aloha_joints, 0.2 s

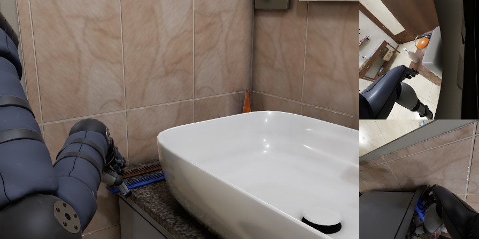R joints -46 34 18 141 28 -46 -38, 334 -338 -4, 41 -41 -82, 71 71 0, 28, tips 16 17 107, 16 77 108, 6 44 74, -10 41 64, -21 39 59. L joints 107 -2 -87 69 -110 86 -109, 602 -105 308, 0 0 -100, -100 0 0, 96, tips 15 12 123, 21 -106 124, 4 -106 125, -13 -107 122, -28 -104 102. Torso joints 605. Camera -471 -658 402, 94 22 -28, 22 -98 -1
[1.872, -0.031, -1.522, 1.199, -1.913, 1.500, -1.908, 1.00, 0.015, 0.012, 0.123, 0.021, -0.106, 0.124, 0.004, -0.106, 0.125, -0.013, -0.107, 0.122, -0.028, -0.104, 0.102, -0.807, 0.595, 0.309, 2.455, 0.481, -0.805, -0.661, 0.29, 0.016, 0.017, 0.107, 0.016, 0.077, 0.108, 0.006, 0.044, 0.074, -0.010, 0.041, 0.064, -0.021, 0.039, 0.059, 0.605]

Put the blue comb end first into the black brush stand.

[1.872, -0.031, -1.522, 1.199, -1.913, 1.500, -1.908, 1.00, 0.015, 0.012, 0.123, 0.021, -0.106, 0.124, 0.004, -0.106, 0.125, -0.013, -0.107, 0.122, -0.028, -0.104, 0.102, -0.807, 0.595, 0.307, 2.451, 0.480, -0.802, -0.662, 0.22, 0.017, 0.021, 0.107, 0.017, 0.072, 0.108, 0.006, 0.044, 0.074, -0.010, 0.041, 0.065, -0.021, 0.039, 0.060, 0.605]
